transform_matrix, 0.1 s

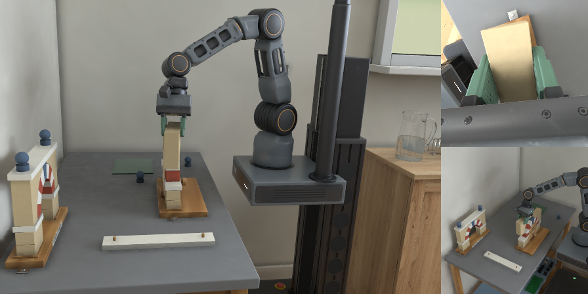R 426 217 246, 5 32 -95, 99 -15 0, 40. Base. Camera 504 1375 510, -18 -95 -25, -98 17 5
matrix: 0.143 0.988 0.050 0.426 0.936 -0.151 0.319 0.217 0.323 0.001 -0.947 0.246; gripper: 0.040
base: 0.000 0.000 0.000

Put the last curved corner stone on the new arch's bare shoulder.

matrix: 0.012 1.000 0.003 0.423 0.924 -0.012 0.381 0.215 0.381 -0.001 -0.924 0.218; gripper: 0.001
